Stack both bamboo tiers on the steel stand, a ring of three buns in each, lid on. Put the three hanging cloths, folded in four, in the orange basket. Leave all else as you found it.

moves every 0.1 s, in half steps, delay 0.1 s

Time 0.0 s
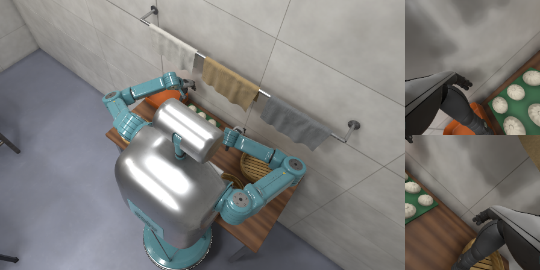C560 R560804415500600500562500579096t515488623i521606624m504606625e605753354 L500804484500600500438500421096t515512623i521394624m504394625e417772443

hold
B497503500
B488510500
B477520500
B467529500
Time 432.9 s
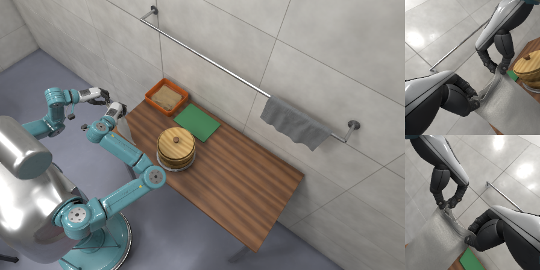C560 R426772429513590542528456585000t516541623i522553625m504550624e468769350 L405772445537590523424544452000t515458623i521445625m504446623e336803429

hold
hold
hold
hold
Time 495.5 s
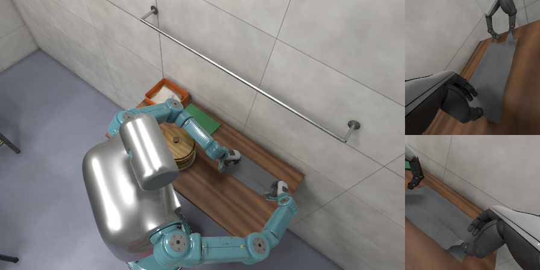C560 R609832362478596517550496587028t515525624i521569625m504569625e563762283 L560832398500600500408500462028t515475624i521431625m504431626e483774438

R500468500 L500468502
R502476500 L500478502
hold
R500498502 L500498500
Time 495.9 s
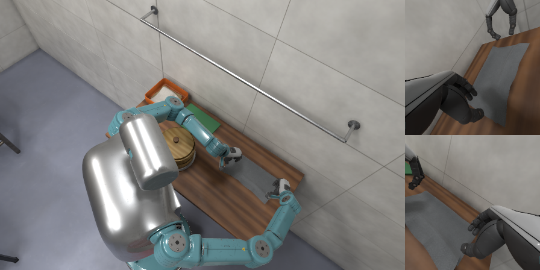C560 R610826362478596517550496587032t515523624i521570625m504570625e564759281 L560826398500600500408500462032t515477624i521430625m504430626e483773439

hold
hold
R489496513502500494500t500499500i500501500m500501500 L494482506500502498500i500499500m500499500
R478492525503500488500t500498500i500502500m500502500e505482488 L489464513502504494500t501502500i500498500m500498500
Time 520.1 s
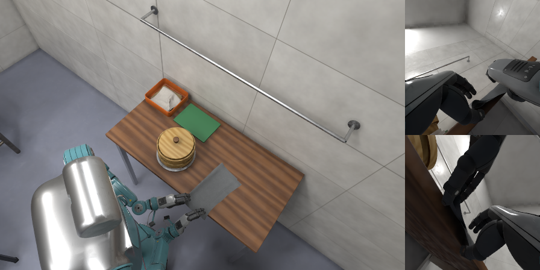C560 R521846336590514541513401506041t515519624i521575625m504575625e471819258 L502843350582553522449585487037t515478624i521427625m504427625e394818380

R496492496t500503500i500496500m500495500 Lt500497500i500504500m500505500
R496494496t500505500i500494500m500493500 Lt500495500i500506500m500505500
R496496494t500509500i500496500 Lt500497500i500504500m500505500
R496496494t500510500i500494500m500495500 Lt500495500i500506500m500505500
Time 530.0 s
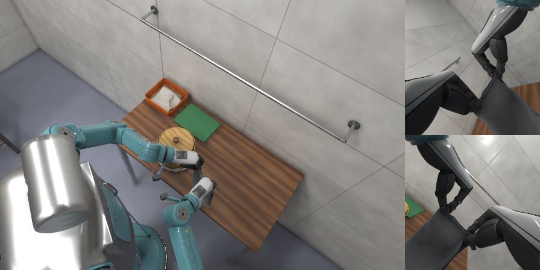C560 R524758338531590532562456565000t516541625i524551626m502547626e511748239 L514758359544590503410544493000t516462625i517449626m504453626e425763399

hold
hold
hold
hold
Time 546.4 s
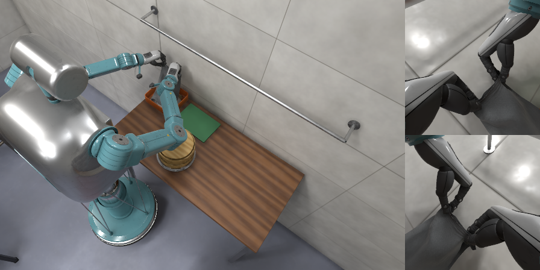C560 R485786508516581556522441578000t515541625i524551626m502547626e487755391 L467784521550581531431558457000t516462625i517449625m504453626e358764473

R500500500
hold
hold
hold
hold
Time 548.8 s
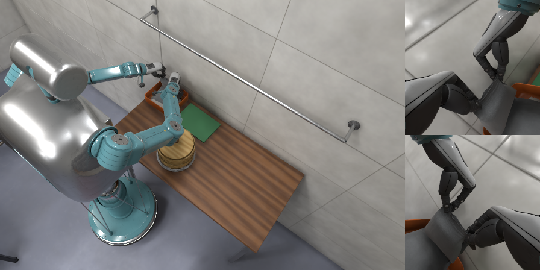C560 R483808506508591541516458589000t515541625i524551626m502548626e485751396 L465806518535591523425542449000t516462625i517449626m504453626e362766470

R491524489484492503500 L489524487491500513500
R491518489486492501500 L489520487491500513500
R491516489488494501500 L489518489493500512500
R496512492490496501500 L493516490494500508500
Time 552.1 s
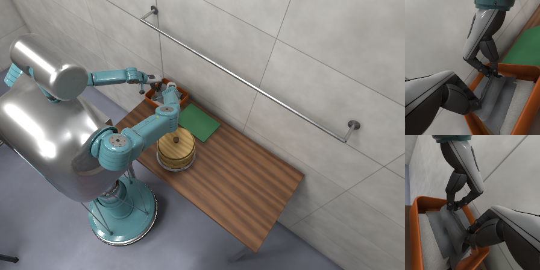C560 R477825498500599515503485599000t515542625i524551626m502548626e480744405 L458825508512599508418515445000t516462625i517449626m504453626e364766469

R500510496496498498500 L494512498498500504500
R500510496496498500500 L494512498
R500510496496498500500 L496512498498500504500
R500510496496498500500 L496514498
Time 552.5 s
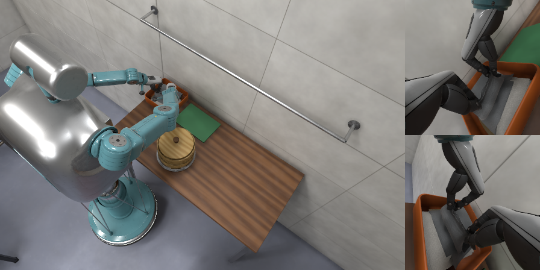C560 R476827497500599512502488599000t515542625i524551626m502548626e478744406 L458827508510599507418512445000t516462625i517449626m504453626e365766469

R500510496 L496514498498498504500
R500510496496498500500 L494514498
R500508496 L494512498498500504500
R500508496498498500500i496484493 L496512498
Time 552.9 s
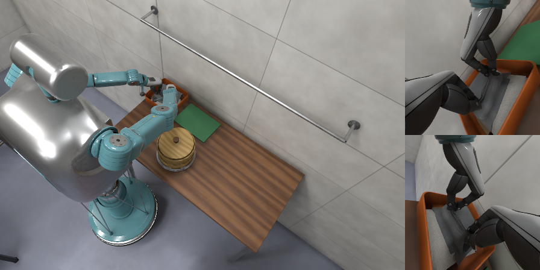C560 R476829497500600510501490600000t515542625i524551626m502548626e476745407 L457829507508600505418510444000t516462625i517449626m504453626e366766468

R500508496498498500500 L496510500
L496506500500500502500
hold
hold
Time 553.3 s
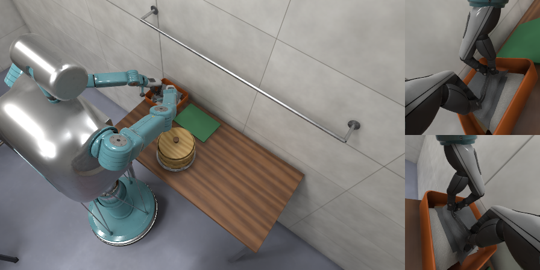C560 R475830496500600509500491600000t515542625i518554626m502548626e474746407 L457830506508600505418509444000t516462625i517449626m504453626e366766468

hold
R502502496 L498502498
R498502492500504500500 L496504496500498500500
R496502492e517502491 L494504494
R496502492500504500500e513506489 L494504494500498500500t501476491
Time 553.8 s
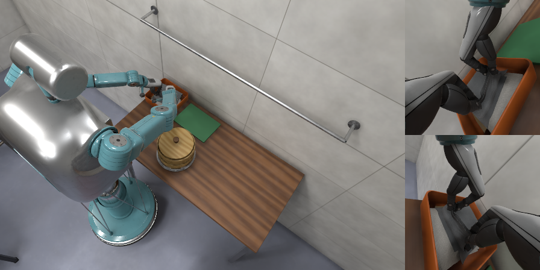C560 R475830495500600509502491600000t515542625i518554626m502548626e476746406 L456830505508600505418509443000t516462625i517449626m504453626e366767468

R498502494t502515494i502486495m502496497 L496502496t501482494i503511496m500503497
Rt501503498i502498499m502504499 Lt500494498i503501499m500494499
Rt500494499i502505499m502511500 Lt499503499i503493500m500489499
Rt499493499i501507499m501511499 Lt497505499i502490500m500489500
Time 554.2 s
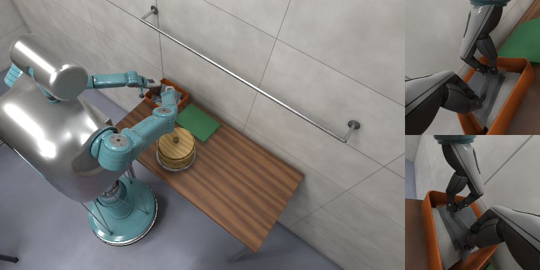C560 R475830495500600509503491600000t516541624i520555626m504552625e477746405 L455831505508600505418509443000t517461625i520446626m504448625e365767467

Rt499492500i501506499m501509500 Li501493499m500491500
Rt500496500i501503500m500503500 Li501497499m500497500
Ri500499500 Lt500501500i500501500
Rt500497500i500502500m500502500 Lt500503500i500499500m500498500
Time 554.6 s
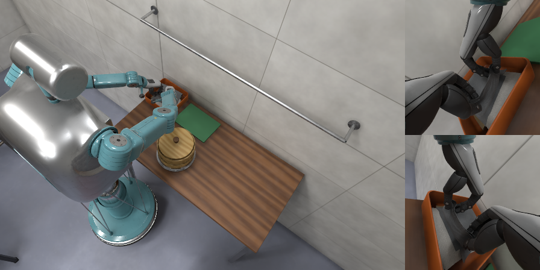C560 R475830495500600509503491600011t515534624i521560625m504560625e477746405 L455831505507600505418509443010t515466624i521440625m504440625e365767467

Ri500502500 L500500498
R500500498i500503500m500503500 L498500498t500503500i500497500m500497500
R500500496t500496500i500504500m500504500 L496500498t500504500i500496500m500496500
R500500494i500503500m500503500 L496500498t500503500m500497500
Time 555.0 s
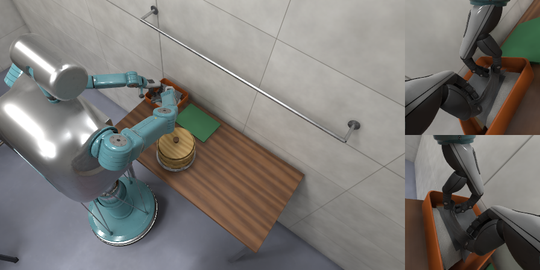C560 R474830494500600509503491600018t515530624i521563625m504564625e478746405 L455831505508600505418509443018t515470624i521437625m504436625e364767467

R500498494t500495500i500505500m500504500 L496498496t500505500i500495500m500496500
R500496496i500503500m500503500 L496496496
R500492496 L496492498
R500488496 L496488498
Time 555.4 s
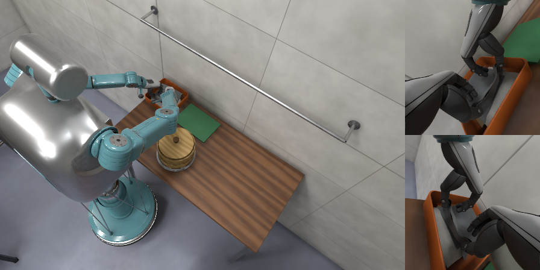C560 R474829493500600509503491600025t515527624i521567625m504567625e481746404 L454830504508600505418509443025t515474624i521433625m504433625e363767467

R500482494 L496482498
R500478494t501499500i500501500m500501500 L496478496t500501500i500499500m500499500
R500470498 L498470498
R500464500t500498500i500502500m500502500 L500464500t500502500i500499500m500498500
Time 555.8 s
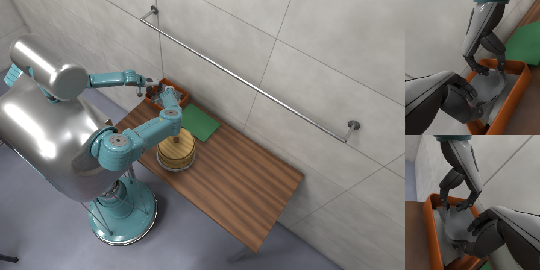C560 R474824492500600509503491600027t515526624i521568625m504568625e485744402 L454825504508600505418509443027t515474624i521432625m504432625e361767468

R502460500 L502460502i500499500
R500460500t500498500i500502500m500502500 L502460500t500502500i500498500m500498500
R500464502 L502464500m500498500
R498472500 L500472500
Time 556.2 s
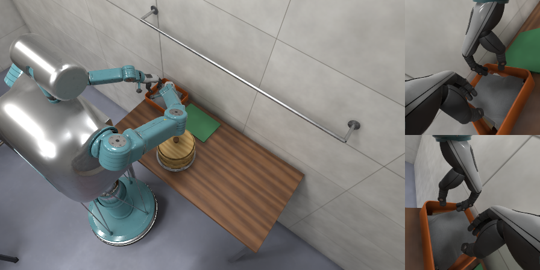C560 R474816493500600509503491600031t515524624i521570625m504570625e490740400 L454817504508600505418509443031t515476624i521430625m504430625e360766470

R500484500 L500484502
R500494500
L500500500
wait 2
R498490498500502500500t500498500i500502500m500502500e506492500 L498490500502498500500t501502500i500498500m500498500
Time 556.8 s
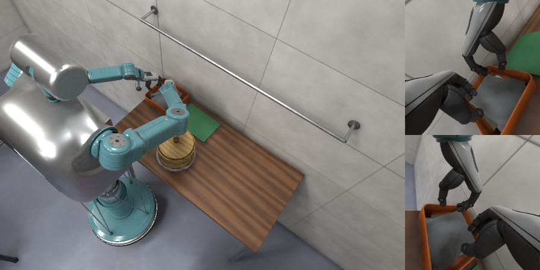C560 R474814493500600509503491600031t515524624i521570625m504570625e491739400 L454815504508600505418509443032t515476624i521430625m504429625e359765471

R498480494502504500500t500497500i500503500m500503500e516488493 L496478500504496498500t501503500i500497500m500497500
R499468490506506498500t500495500i500505500m500505500 L492466498504496496500t500505500i500495500m500495500e483496509
R503460486508508500500t500497500i500502500m500502500 L488460499504496494500t500503500i500498500m500498500
R503454484508508500500t500494500i500506500m500506500 L486456499504496494500t500506500i500494500m500495500
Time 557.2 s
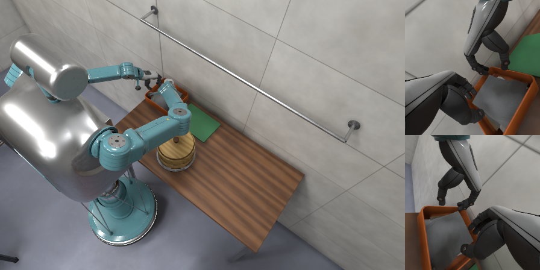C560 R474809491501599512506488599038t515520624i521574625m504574625e496737397 L453809504510599507420512441039t515480624i521426625m504426625e356765472

R503454482506508500500t500497500i500502500m500502500 L484458497504496496500t500503500i500498500m500498500
R505456480506506500500t500493500i500507500m500507500 L482460499504496496500t500508500i500493500m500493500
R507458480508506500500t500498500i500502500m500502500 L482460497504496494500t500502500i500498500m500498500
R507460478508508500500t500493500i500507500m500506500 L480462497506496494500t500507500i500494500m500493500
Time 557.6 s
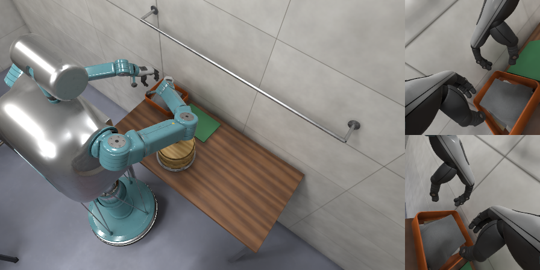C560 R476798487502598518512482598050t515514624i521580626m504580625e502736390 L449799504514598511423518439051t515486624i521420625m504420625e351765473

R507460476506508500500t500498500i500502500m500501500 L478462497506496494500t500502500i500498500m500498500
R508460473506510500500t500493500i500507500m500507500e522488475 L476464497504494496500t500507500i500493500m500493500
R508460473506510498500t500498500i500501500m500502500e520488475 L476462497504494496500t500502500i500498500m500499500
R512460471508512498500t501493500i500506500m500507500e520490471 L472464498506492496500t500507500i500494500m500494500
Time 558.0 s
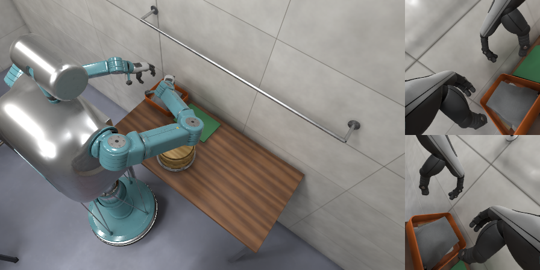C560 R477791482504597522518478596059t515510624i522584626m504584625e507734385 L445792503517597515426522437060t515490624i522415625m504415625e346764473

R514460467508512498500t501498500i500501500m500502500 L468466496506492494500t500502500i500499500m500498500
R516460463506512498500t500493500i500507500m500507500 L466466496506492494500t500507500i500493500m500493500
R518462463506512498500t500498500i500502500m500502500 L464466496504494496500t500502500i500498500m500498500
R522462461506512498500t500493500i500507500m500506500 L462466496506494496500t500507500i500493500m500493500
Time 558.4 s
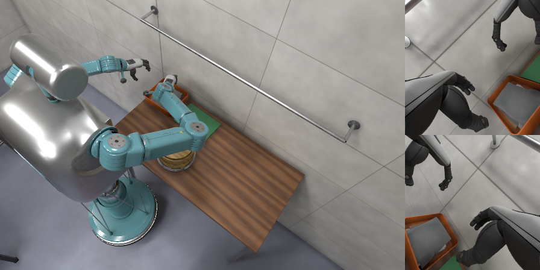C560 R480782475508596527526472593070t515505624i522589626m504590625e511732377 L438785502520596520430528434070t515496624i522410626m504410625e339764472

R524462458506512498500t500498500i500502500m500502500 L458468497506492496500t500502500i500498500m500498500
R525462454508512498500t500493500i499507500m500507500 L456468495506492496500t500507500i499493500m500493500
R525464454508512498500t500498500i499502500m500502500 L454470495504492496500t500503500i499498500m500498500
R523468456506510498500t500493500i500507500m500507500 L458472495504494496500t500507500i500493500m500493500
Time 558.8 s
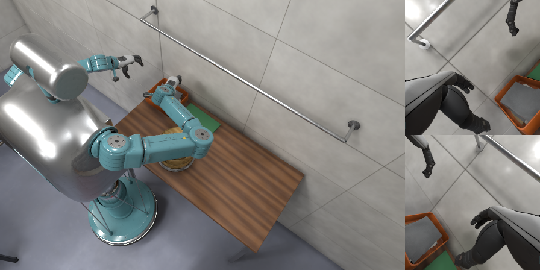C560 R486773465513594532534466587082t515498624i521596626m504595625e515730368 L428777502523594525436534431083t515502624i521404626m504404625e331762472

R522470461504510498500t500497500i500502500m500503500e514482465 L462476496504494496500t500503500i500498500m500497500
R520476467504508500500t500493499i500507499m500508500 L468482498504494496500t501507499i500493499m500492500
R515484477504506500500t500493499i500507499m500508500 L476488497t501507499i500494499m500492500
R507492488t500493499 L488494499
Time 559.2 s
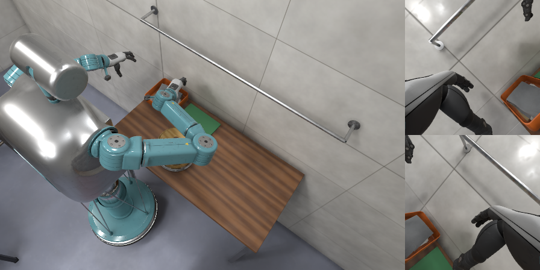C560 R490768458515593534539463584093t515493624i521602625m504601626e517728361 L421773501525593528439537430094t515508624i521398625m504398626e324760471

Li500498499
hold
hold
hold
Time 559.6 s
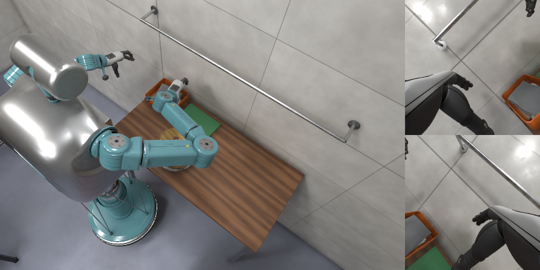C560 R491767457516593534539462584096t515488623i521605625m504606626e517728361 L420772501525593528439537430096t516512623i521398625m504393625e323760471

hold
hold
hold
hold
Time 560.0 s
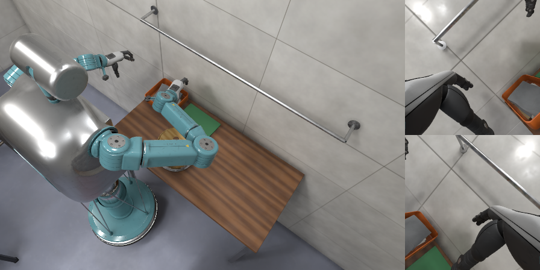C560 R491767457516593534539462584096t515488623i521605625m504606626e517728361 L420772501525593528439537430096t516512623i521399626m504393625e323760471

hold
hold
hold
hold
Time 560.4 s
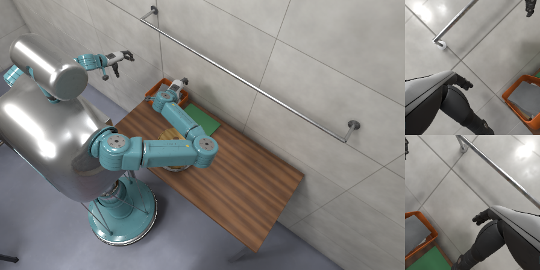C560 R491767457516593534539462584096t515488623i521605625m504606626e517728361 L420772501525593528439537430096t516512623i521399626m504393625e323760471

done
